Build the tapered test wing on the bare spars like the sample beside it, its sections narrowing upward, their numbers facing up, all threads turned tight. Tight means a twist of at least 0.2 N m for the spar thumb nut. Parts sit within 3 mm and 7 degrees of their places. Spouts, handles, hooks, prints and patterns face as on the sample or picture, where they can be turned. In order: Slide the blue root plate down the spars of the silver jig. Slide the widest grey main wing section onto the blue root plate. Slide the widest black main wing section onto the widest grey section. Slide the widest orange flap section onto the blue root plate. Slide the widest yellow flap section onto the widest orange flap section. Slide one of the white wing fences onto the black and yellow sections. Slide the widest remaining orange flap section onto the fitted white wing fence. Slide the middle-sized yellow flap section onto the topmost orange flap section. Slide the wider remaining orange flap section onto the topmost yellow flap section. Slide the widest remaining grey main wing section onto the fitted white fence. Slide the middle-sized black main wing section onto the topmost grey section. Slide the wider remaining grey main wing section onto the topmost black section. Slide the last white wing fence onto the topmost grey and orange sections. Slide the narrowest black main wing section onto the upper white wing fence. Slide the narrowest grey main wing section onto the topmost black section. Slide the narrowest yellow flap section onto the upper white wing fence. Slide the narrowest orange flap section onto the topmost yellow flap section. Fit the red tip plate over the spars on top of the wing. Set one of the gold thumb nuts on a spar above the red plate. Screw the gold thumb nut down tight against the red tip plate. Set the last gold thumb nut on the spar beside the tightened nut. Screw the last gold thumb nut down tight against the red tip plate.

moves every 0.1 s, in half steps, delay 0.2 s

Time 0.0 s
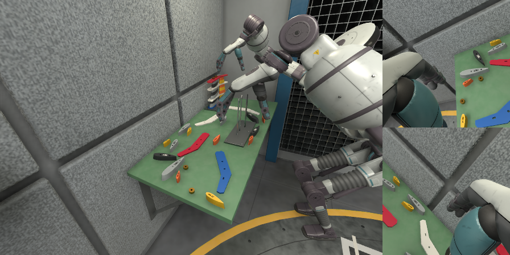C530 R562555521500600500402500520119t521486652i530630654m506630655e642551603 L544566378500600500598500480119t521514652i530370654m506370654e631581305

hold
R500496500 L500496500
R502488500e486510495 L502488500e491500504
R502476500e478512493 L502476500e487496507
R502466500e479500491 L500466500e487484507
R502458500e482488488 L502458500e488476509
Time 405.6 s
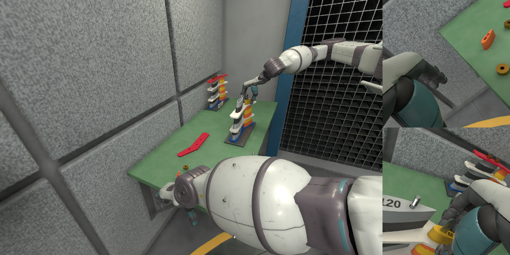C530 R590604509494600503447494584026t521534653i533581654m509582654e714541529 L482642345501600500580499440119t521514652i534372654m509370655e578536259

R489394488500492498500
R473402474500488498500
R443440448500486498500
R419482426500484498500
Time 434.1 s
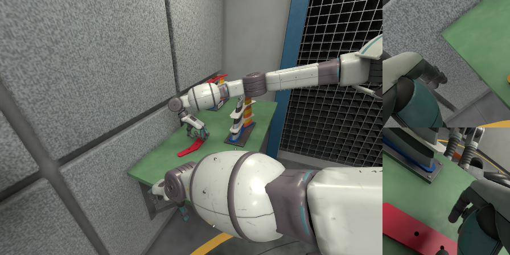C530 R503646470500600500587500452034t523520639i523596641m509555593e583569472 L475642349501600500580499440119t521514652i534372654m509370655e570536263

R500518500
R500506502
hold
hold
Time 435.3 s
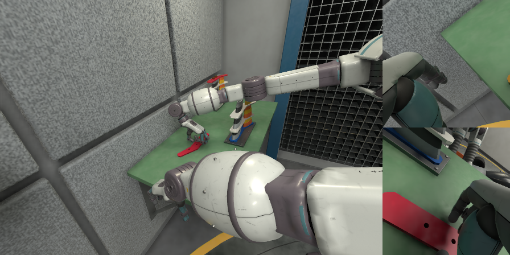C530 R503653471500600500588500452034t523520639i523596641m509555593e581572467 L475642349501600500580499440119t521514652i534372654m509370655e570536263

R500504500
R500508500
R500508498
R500508498
R500500500
hold
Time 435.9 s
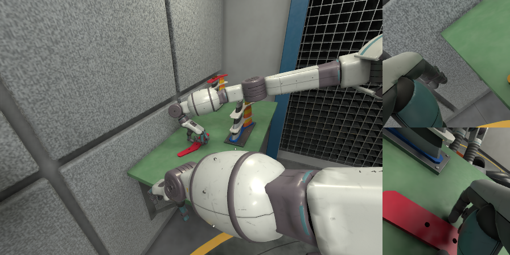C530 R503654471500600500588500452034t523520639i523596641m509555593e581573466 L475642349501600500580499440119t521514652i534372654m509370655e570536263

hold
hold
hold
hold
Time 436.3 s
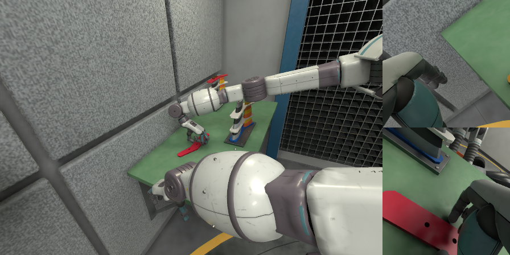C530 R503654471500600500588500452034t523520639i523596641m509555593e581573466 L475642349501600500580499440119t521514652i534372654m509370655e570536263

hold
R498500500500498498500t501501498i500499498
Rt501505494i501496494
R500502498t501505495i501495495
Rt500504497i501496497
R500502502t500503499i501496499
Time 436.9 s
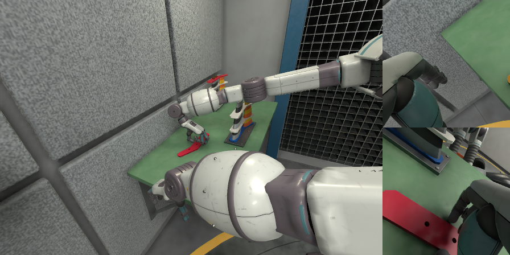C530 R502654470501600500588499453032t524522637i524594638m509555593e580573464 L475642349501600500580499440119t521514652i534372654m509370655e570536263

R500502502t500497502i501495499
Ri500498500
Rt500506500i501493498m500500498
Rt501517496i502487495m500499496
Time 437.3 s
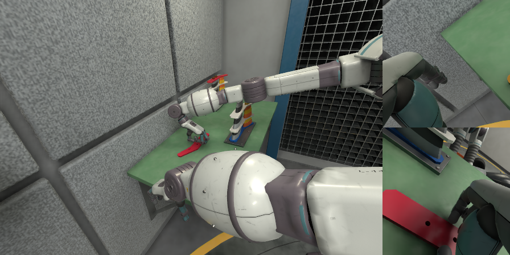C530 R503655471501600500588499453027t524525634i525590635m509555593e580573464 L475642349501600500580499440119t521514652i534372654m509370655e570536263

Rt502524493i504480491
Rm500500496
Rt502523491i504479491m500500496
R500502500m500500496
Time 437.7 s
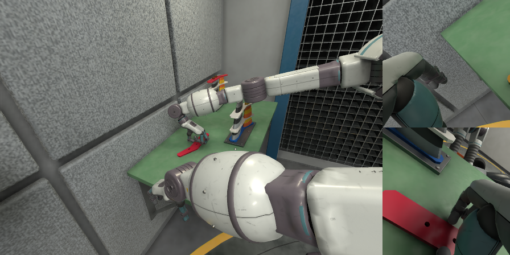C530 R503655471501600500588499453027t524524635i525588635m509554590e580573464 L475642349501600500580499440119t521514652i534372654m509370655e570536263

Rm500500496
Rm500500496
hold
R500500500m500500496
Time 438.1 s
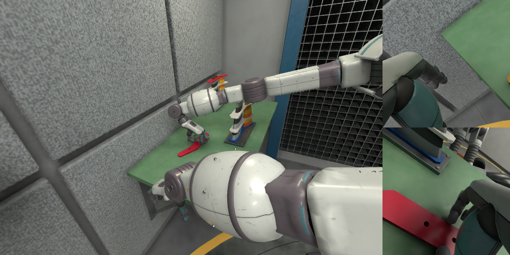C530 R503655471501600500588499453026t525524635i527588635m509554585e580573464 L475642349501600500580499440119t521514652i534372654m509370655e570536263

R498488500
R498472500500504500500
R500444500500518502500i502478490m500501498
R503422503500536502500
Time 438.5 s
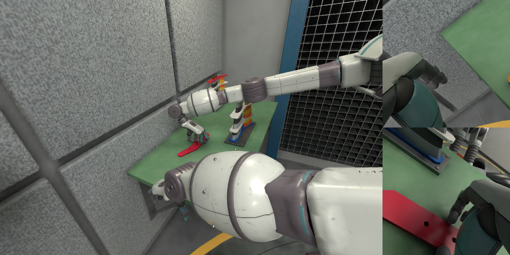C530 R503654471501600500588499453026t525525635i527588636m509554580e580573464 L475642349501600500580499440119t521514652i534372654m509370655e570536263

R504408507500552500500
R504404507498560500500e547468585
R503406505498564500500e553470585
R503408505498564500500e558474580
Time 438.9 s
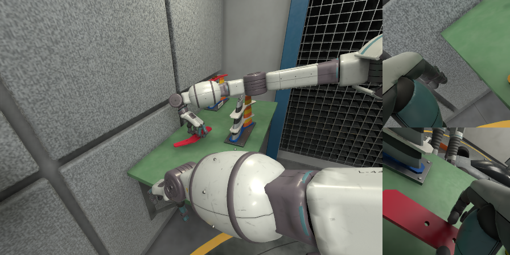C530 R503639471500600501574501433027t525524635i525588635m509555579e587568478 L475641349501600500580499440119t521514652i534372654m509370655e570536263

R503414505496564501500e561478577
R506416507496564501500
R511418510498566500500
R513418511498566500500
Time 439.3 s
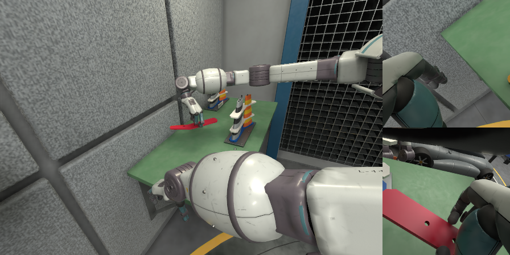C530 R504620472500600501536501407027t525524635i525588635m509555579e598562495 L475642349501600500580499440119t521514652i534372654m509370655e570536263

R522422515496564501500e582474572
R530428519497564503500e591472572
R539436523499564502500e600472569
R546442527499564502500e605472564
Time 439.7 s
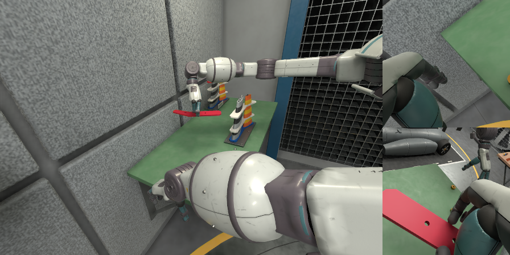C530 R507603474501600501488501401027t525524635i525588635m509555579e614557511 L475642349501600500580499440119t521514652i534372654m509370655e570536263

R553452530498564500500e608476557
R558460533498564500500e612474552
R562472534499564502500e613474545
R567478534499564502500e611476538
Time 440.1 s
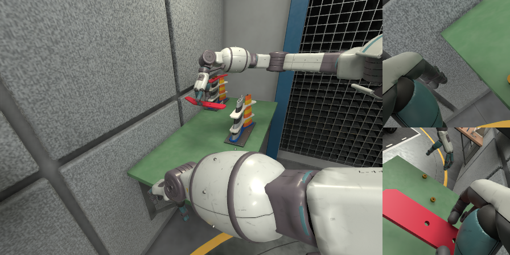C530 R517591480500600501444501417027t525524635i525588635m509555579e635551524 L475642349501600500580499440119t521514652i534372654m509370655e570536263

R569484536498562500500e611476531
R571488535498562500500
R571488535500562500500
R573488535500564500500
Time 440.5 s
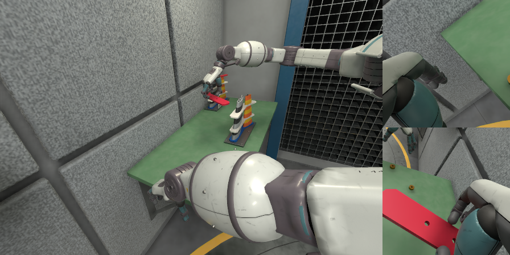C530 R531586487500600500412500453027t525524635i525588635m509555579e659546532 L475641349501600500580499440119t521514652i534372654m509370655e570536263

R577490536500564500500
R579490533500562500500
R577488528500558500500
R576490524500554498500
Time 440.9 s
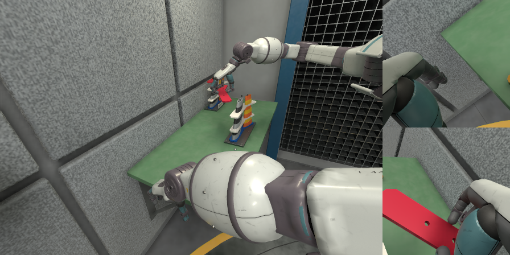C530 R547584494499600500400499498027t525524635i525588635m509555579e680542535 L475642349501600500580499440119t521514652i534372654m509370655e570536263

R567494518500546498500
R554498511501536498500
R539506507501526498500
R524510504500516498500
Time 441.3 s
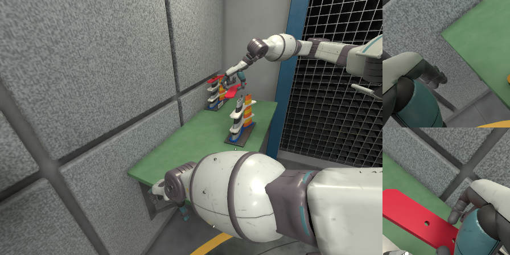C530 R564582500499600500407499538027t525524635i525588635m509555579e694538535 L475642349501600500580499440119t521514652i534372654m509370655e570536263

R509512502500510498500t500523492m500501500
R502508500
hold
R500502500500500498500
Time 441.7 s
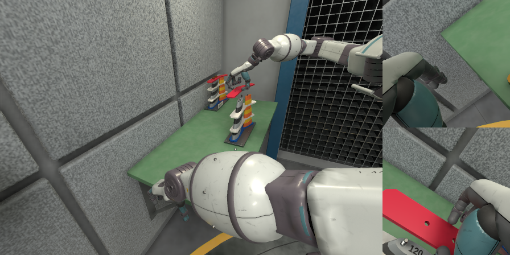C530 R570584501499600500414499551027t525524635i525588635m509555579e698538535 L475642349501600500580499440119t521514652i534372654m509370655e570536263

hold
hold
hold
hold
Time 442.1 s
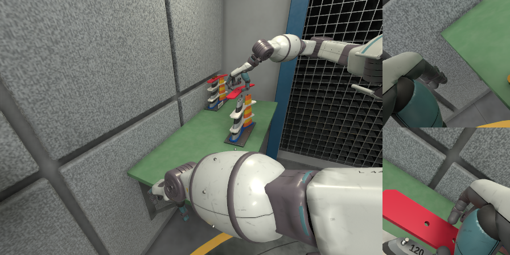C530 R570585501500600500414500551027t525524635i525588635m509556579e697538535 L475642349501600500580499440119t521514652i534372654m509370655e570536263

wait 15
R503498497
R504500493t499523492i504478490
R506500490
R506500490500498502500
R504500493
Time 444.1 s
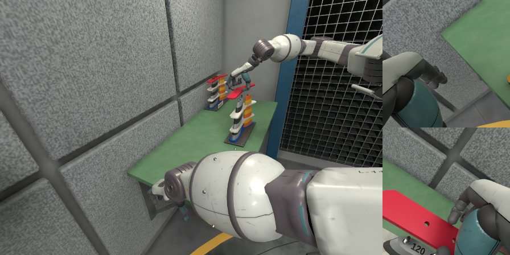C530 R570585500500600500414500551027t524524635i526588635m509556579e698538535 L475642349501600500580499440119t521514652i534372654m509370655e570536263

R504502493
R506502492
R506500492
R506500492500498500500
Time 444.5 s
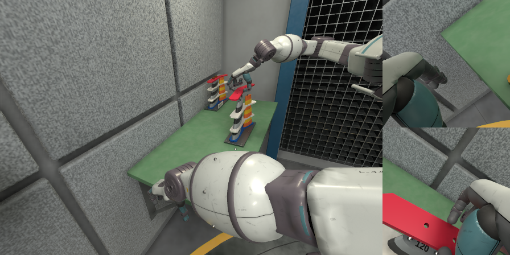C530 R571585498499600500414499550027t523525635i526588635m509556579e698537535 L475642349501600500580499440119t521514652i534372654m509370655e570536263

R504500491
R504502491
R506502492498498500500
R506500492
